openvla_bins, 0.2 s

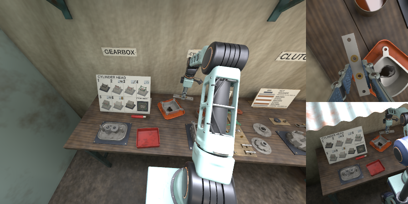R 250 -51 836, 0 68 73, -28 71 -65, 27. Base. Camera 686, 0 -69 -73

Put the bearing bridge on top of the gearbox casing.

94 140 113 128 125 126 0 128 128 128
